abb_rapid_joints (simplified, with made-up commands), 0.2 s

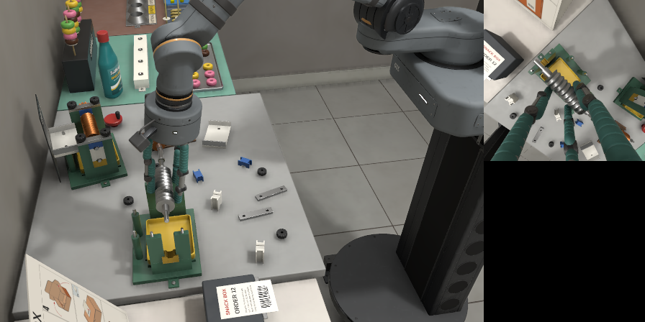R joints 1 -20 52 80 -16 46 99, 680 138 166, 14 0 -99, 99 1 14, 52. Torso joints 804. Base. Camera 649 866 821, -12 -76 -64, -99 16 0
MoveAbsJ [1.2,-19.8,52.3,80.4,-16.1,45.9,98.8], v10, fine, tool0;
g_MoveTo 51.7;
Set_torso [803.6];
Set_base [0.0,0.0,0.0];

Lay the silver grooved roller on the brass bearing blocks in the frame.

MoveAbsJ [0.8,-20.0,54.8,80.8,-15.1,41.8,101.3], v150, fine, tool0;
g_MoveTo 42.3;
